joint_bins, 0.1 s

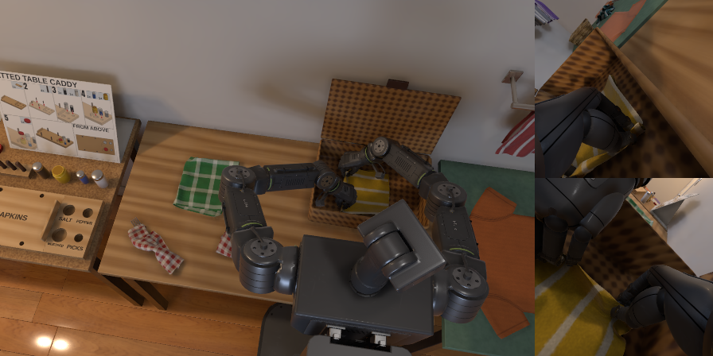R joints 64 11 -94 43 118 -49 -76, 565 -14 37, 0 0 -100, 0 100 0, 0, tips 16 34 104, 18 46 107, 3 41 105, -10 38 102, -23 40 92. L joints 60 26 -97 85 87 -37 -39, 441 -12 37, -1 0 -100, 0 100 0, 0, tips 13 -29 105, 18 -42 105, 2 -42 106, -11 -40 103, -24 -40 92. Torso joints 797. Base. Camera -189 166 1420, 45 6 -89, 14 -99 1

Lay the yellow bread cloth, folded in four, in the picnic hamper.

128 128 128 128 128 128 128 0 127 116 132 129 139 131 128 136 130 128 134 128 128 134 128 128 128 128 128 128 128 128 0 127 141 132 129 117 130 128 121 129 128 123 128 128 122 128 128 128 128 128
